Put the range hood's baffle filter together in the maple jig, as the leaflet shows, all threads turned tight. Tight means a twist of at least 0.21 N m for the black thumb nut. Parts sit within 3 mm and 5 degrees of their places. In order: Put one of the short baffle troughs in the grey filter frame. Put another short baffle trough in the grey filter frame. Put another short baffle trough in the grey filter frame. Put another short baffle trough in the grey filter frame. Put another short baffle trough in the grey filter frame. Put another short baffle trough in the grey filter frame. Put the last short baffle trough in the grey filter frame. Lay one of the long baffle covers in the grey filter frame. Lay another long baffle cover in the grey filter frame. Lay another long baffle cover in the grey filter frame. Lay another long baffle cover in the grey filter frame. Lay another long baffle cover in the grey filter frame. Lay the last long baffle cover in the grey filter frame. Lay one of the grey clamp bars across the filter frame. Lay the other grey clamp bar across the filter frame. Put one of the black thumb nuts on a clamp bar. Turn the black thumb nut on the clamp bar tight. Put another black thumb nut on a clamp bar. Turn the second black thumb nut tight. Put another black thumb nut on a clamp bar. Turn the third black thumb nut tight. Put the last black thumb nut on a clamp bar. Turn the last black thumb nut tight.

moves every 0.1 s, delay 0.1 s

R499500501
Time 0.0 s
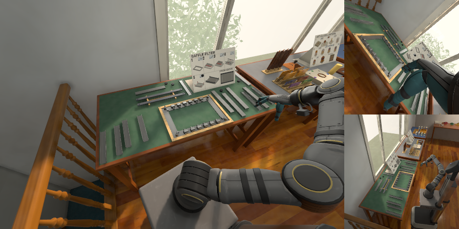C549 R608610349500600500449500586081t513490603i518589604m503590605e576580268

R499497501
R499491501e500491500
R499483501e500483500
R499479501e500478500
R499483501e500482499
hold
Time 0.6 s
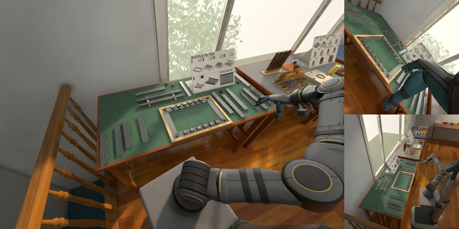C549 R608609349500600500449500586081t513490603i518589604m503590605e576580268

hold
hold
hold
hold
B505498498
B514494495
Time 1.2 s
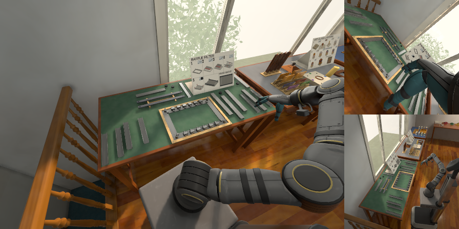C549 R607610349500600500449500586081t513490603i518589604m503590605e576580269

B525489491
B535484487
B544479483
B551476481
B556474479
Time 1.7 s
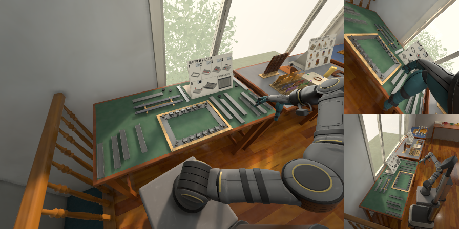C549 R607610349500600500449500586081t513490603i518589604m503590605e576580269

B558473478
B559472477
B559473478
B556474479
B550477481
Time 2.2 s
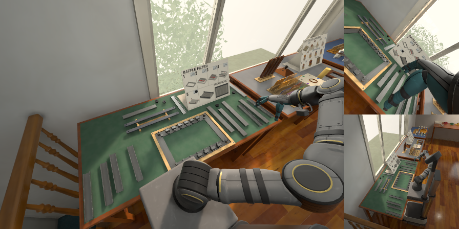C549 R607610349500600500449500586081t513490603i518589604m503590605e576580268

B543480484
B535484487
B526488490
B515493494
hold
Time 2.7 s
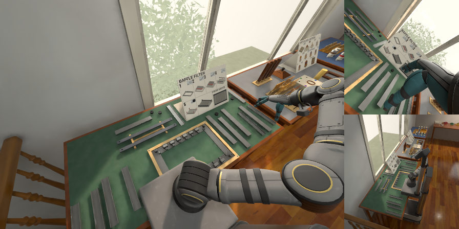C549 R608610348500600500449500586081t513490603i518589604m503590605e576580268

hold
hold
hold
hold
hold
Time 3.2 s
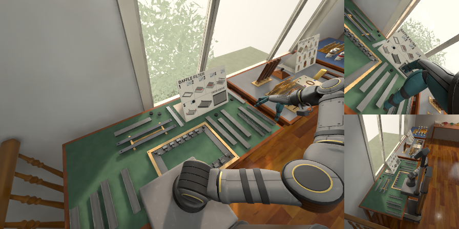C549 R608610349500600500449500586081t513490603i518589604m503590605e576580268

hold
Re498496501
Re493487503
Re487479506
Re483474509
Re481473512
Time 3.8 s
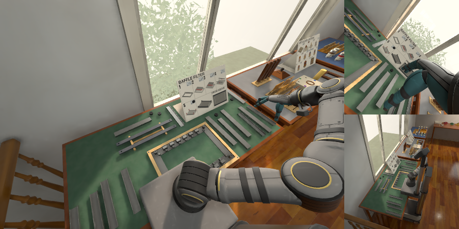C549 R607610349500600500449500586081t513490603i518589604m503590605e573575270

Re481474514
R498500501501503499500t500505501i500495501m500494500e480475509
R494501501501509498500t500511501i500489501m500489500
R489503502502517496500t500511501i500488501m500488500
R484505502502525494500t500512500i500489500m500488500
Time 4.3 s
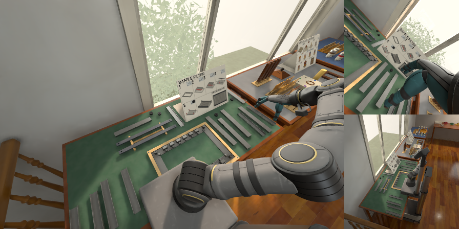C549 R607610349500600501452500588076t513495604i518583606m503584605e566567272

R479507502502533492500t500511500i500489500m500488500
R475509503502539490500t500503500i500499500m500499500
R474511503501541490500t500501500i500501500m500499500
R476514502500539491500t500504500i500496500m500496500e426472517
R479517502498536492500t500504500i500497500m500495500e445484512
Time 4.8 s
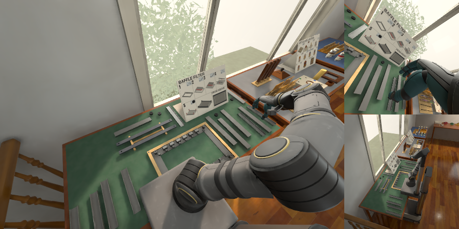C549 R600611350512599502493499600053t513507605i518573606m503573605e544552269

R481516501497533493500t500504500i500496500m500496500e462492504
R480513503497533493500t500509499i500495499m500497499e470495501
R478510504497536492500t500499500i500500499m500499500
R475510506496539491500t500505500i500496500m500498500
R473511508494544490500t500498500i500501500m500501500
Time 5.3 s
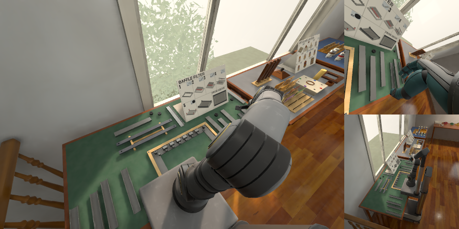C549 R592617350520597489540502592040t513514604i518566605m503567605e527548272

R470512508494546489500
R461516509495540490500m500501500
R450520510497530492500
R438526510t500499500
R431531509499509498500
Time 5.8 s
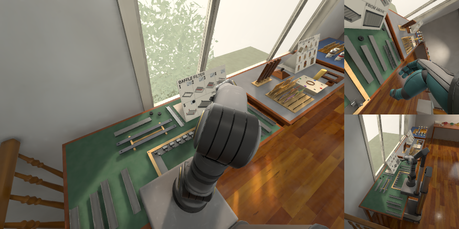C549 R578623351520593470582501557042t513512604i518567605m503567605e522547281

R426533510
R425535511
R424535514
R424536516
R426536520
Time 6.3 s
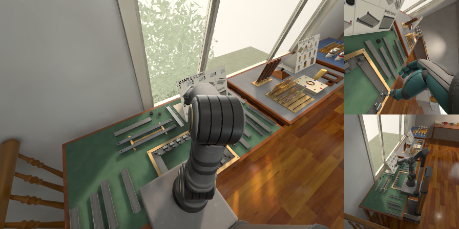C549 R547637356520592467586499551043t513512604i518567605m503567605e519549293

R427537523
R430537529
R433537534
R438537542
R444537550
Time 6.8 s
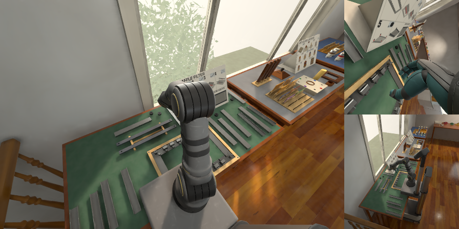C549 R522650365520592467586499551043t513512604i518567605m503567605e512555309

R453536558
R463534565
R477533569
R489531569
R500528561
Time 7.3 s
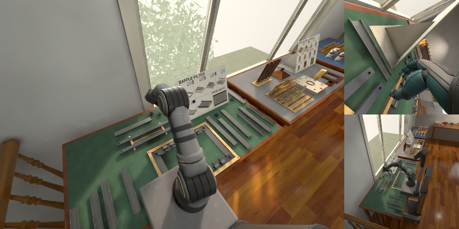C549 R503664387519592467587500550043t513512604i518567605m503567605e501576329

R507524550
R510520534
R509516521
R506511510
hold
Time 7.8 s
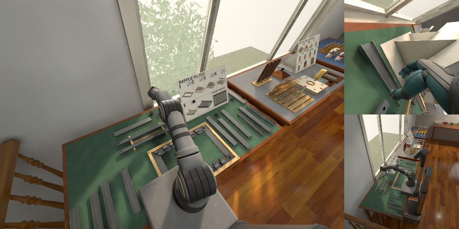C549 R504674405519592467586500550043t513512604i518567605m503567605e500598339

hold
R501500501
hold
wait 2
R502502500
R503505500
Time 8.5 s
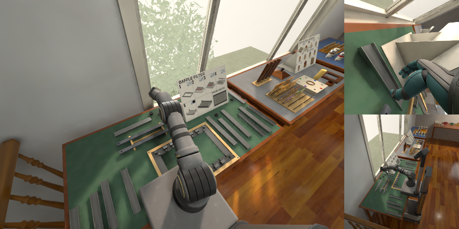C549 R505676407519593467586500551043t513512604i518567605m503567605e500600339

R503510500
R502514500
R501516500
R500515500t500503500i500498500m500497500
R500511500t500505500i500495500m500495500
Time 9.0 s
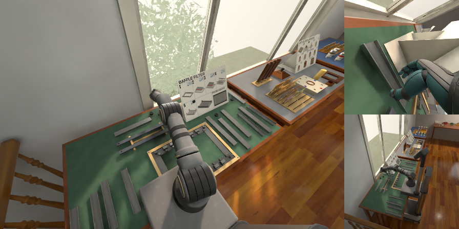C549 R505680407519593467586500551043t513512604i518567605m503567605e500602340

R500507500t500505500m500495500
R500504500t500504500i500495500m500495500
Rt500504500i500496500m500495500
Rt500504500i500496500m500495500
Rt500501500i500500501m500499500
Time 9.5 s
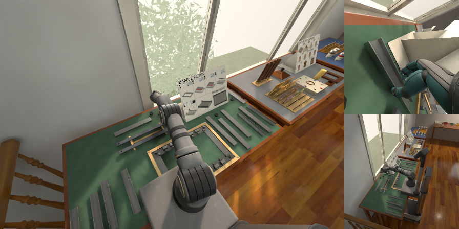C549 R505683407519593467586500551031t513516605i518560605m503560605e500605340

Rt500505499i500498499
Rt501510498i500495499m500498499
R500499500
R501492499501500501500t501510498i500494499m500496499
R500483499
R498470497501499501500m500495499e506472497
R493459493e504465493
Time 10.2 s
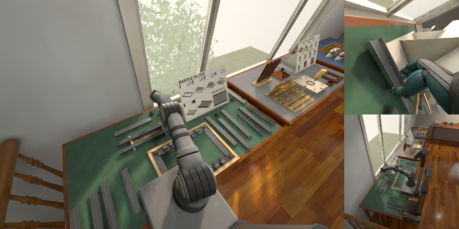C549 R505680406519593468586500551030t513518604i518560605m503561605e500602339

R486448486501496501500
R479440478503491502500
R475437468505483504500
R476438459508474506500
R484446455510465510500
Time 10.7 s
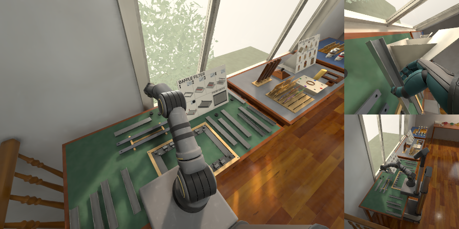C549 R498659400519595474579500561030t513518604i518560605m503560605e501582332

R493457455511457513500
R505471459509452516500
R516483464508451517500
R530492468505457516500
R542497472503466513500
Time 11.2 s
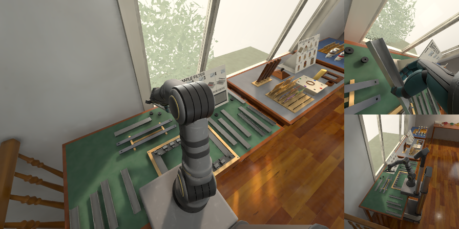C549 R499645384507600498526500597030t513518604i518560605m503560605e514551300

R554499477502479508500
R561499483
R559499488
R552499491
R541499494
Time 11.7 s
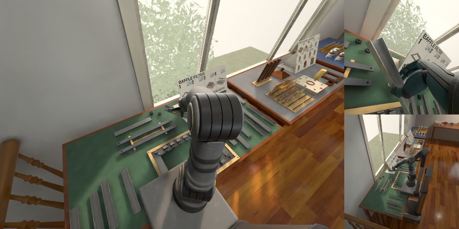C549 R520645377499600500508500600030t513518604i518560605m503560605e521548290

R530499496t499509499
hold
R509500499
R503500500
hold
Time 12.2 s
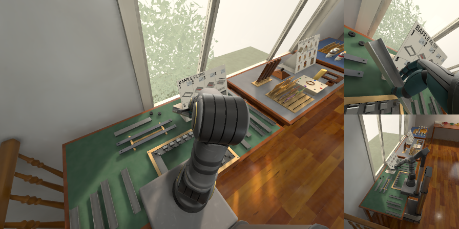C549 R528645375500600500508500600030t512517605i518560605m503560605e522548289

hold
hold
B499500500
B493502500
B482506500
B469510500
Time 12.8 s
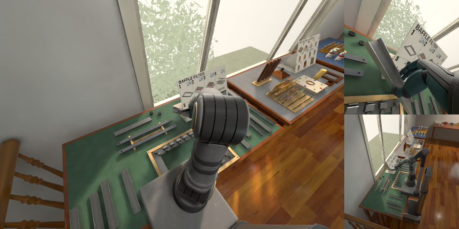C549 R528645375500600500508500600030t512517605i518560605m503560605e522548288

Rt501510498 B457514500
B449516500
B443518500
B440519500
B441519500
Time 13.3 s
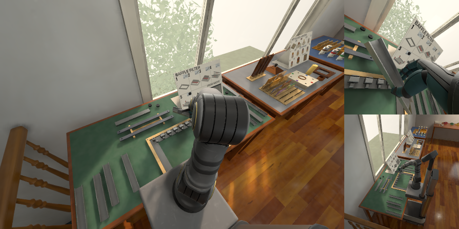C549 R528645375500600500508500600030t512518605i518560605m503560605e523548285

B445517500
B452515500
B462512500
B473509500
B486505500
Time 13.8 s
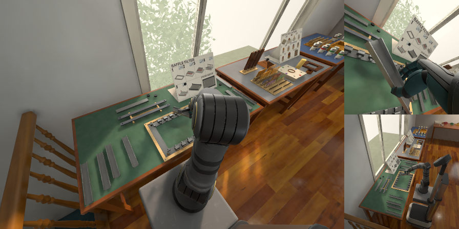C549 R528645376500600501508499600030t512518605i518560605m503560605e522548290

hold
hold
hold
hold
hold
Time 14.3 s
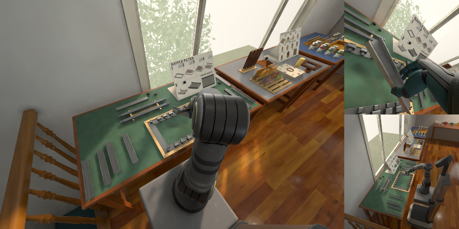C549 R528645375500600500508500600030t512518605i518560605m503560605e522548289

hold
hold
R500502501
R500508500e500509500
R500517500e500518500
R500527500e500525501
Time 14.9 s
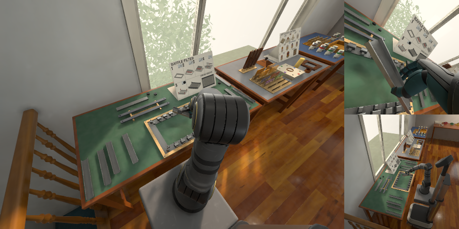C549 R528645375500600500508500600030t512518605i518560605m503560605e522549289

R499532501e501528503
R499533501e501529504
R500530501e501529501
R500528501e500529500
R500528501e500529499
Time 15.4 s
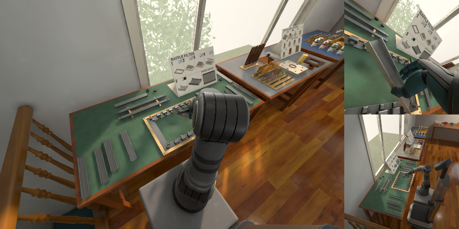C549 R528647375500600500508500600030t512518605i518560605m503560605e523548290

R500527501e499529498
R500522500e498528495
R500513500
hold
hold
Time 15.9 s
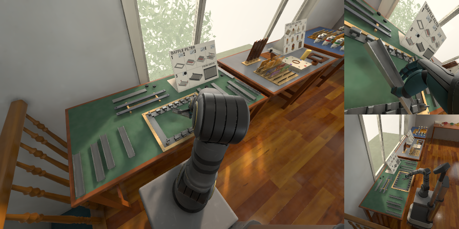C549 R528645375500600500508500600030t512518605i518560605m503560605e522548289

hold
hold
R502501505499504499500
R504501510499507497500
R506500516499512496500
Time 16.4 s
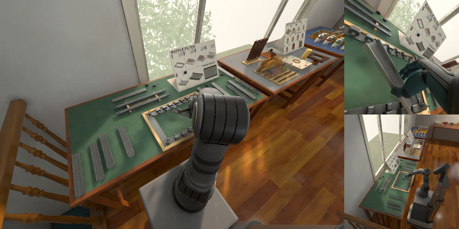C549 R528645376500600500510500600030t512518605i518560605m503560605e522548289

R510500524498519493500
R512499531497526489500t502510498i499494499
R508499535496535485500
R500498534494542483500e473520549
R484500523492546482500e467526551
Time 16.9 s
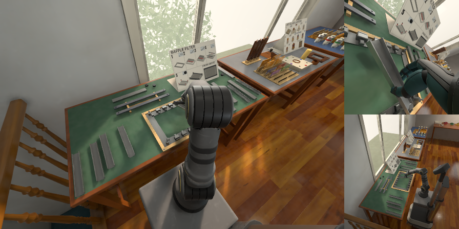C549 R532646385511599492540503592030t514518605i517560605m503560605e520550299

R470503510490546484500
R461509497490541487500
R462515491491533490500
R472519491493521494500t499509498
R484519494496512497500
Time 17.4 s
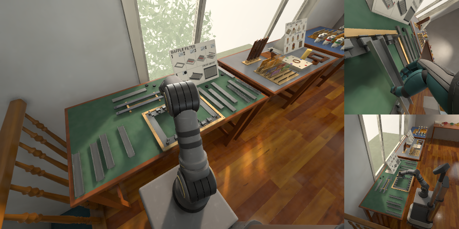C549 R521648387519594471582500557030t514518605i517560605m503560605e507561317

R494514497498505499500
hold
hold
hold
hold
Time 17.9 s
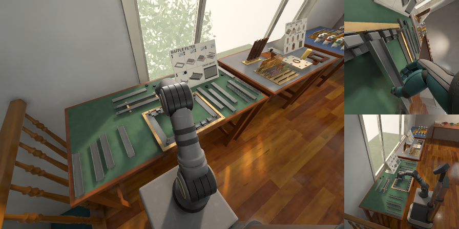C549 R518652386519593468586500551030t513517605i517560605m503560605e504566321

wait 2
R500503501500498500500
R501507501500497500500
R501511501
R501513501500498500500
R500512500
R500510500
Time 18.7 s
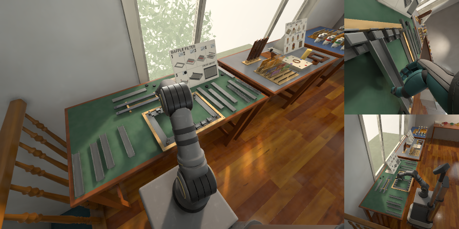C549 R519656386520593468585500553030t513517605i517560605m503560605e504567322

R500508500
R500506500t499507499i500496499m501497499
Rt500502500i500499500m500499500
Rt500499500i500501500m500501500
Rt500499500i500501500m500501500
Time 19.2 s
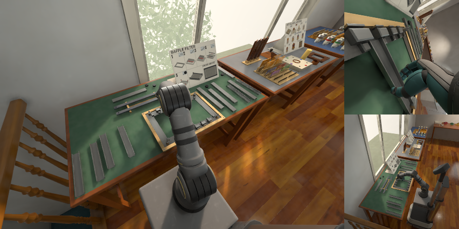C549 R519659386520593468585500553032t513516605i517561605m503561606e503568323

Rt500498500i500502500m500502500
Ri500502500m500502500
hold
hold
Rm500501500
Rt500501500
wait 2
R500491501
R499481500500499500500t500498500i501502500m500502500
R492469499500495500500t500496500i501504500m500504500
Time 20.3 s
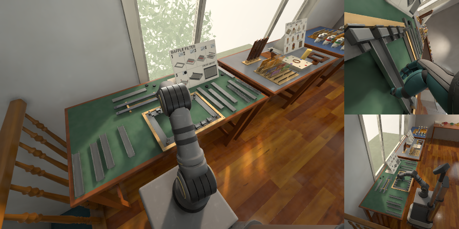C549 R518658386520593468584500553035t513515605i517563605m503564606e503568323

R480463497501488501500
R460466494502476502500i500502500
R441475490503465503500
R427486487503456504500
R420493484503451505500
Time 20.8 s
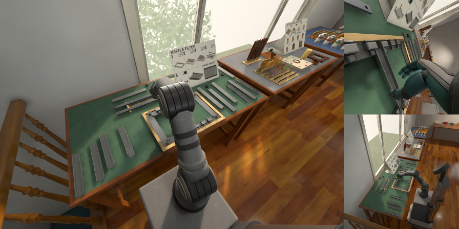C549 R506646385525594477567500574043t513512605i518567605m503567606e503559311

R418497481502448506500
R418499478502447507500
R420499475501446507500
R422499471500446507500
R425499467499446507500
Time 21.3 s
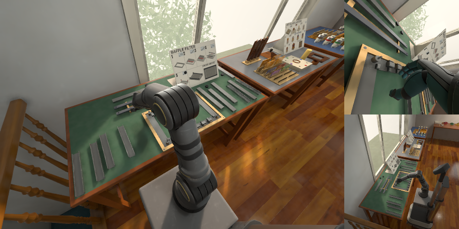C549 R477645379527596497510500600043t513512605i518567605m503567606e503554302

R428500464498446507500
R431500459496446507500
R434500456495446507500
R438500452495447506500
R440500449495447506500e518507527
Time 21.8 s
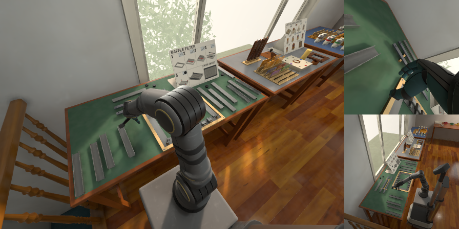C549 R448645364516598510440502580043t513512605i518567605m503567606e505552298

R443499445494447505500
R445497442493447505500
R446494438492447505500
R448493437492447504500
R452495437492449503500
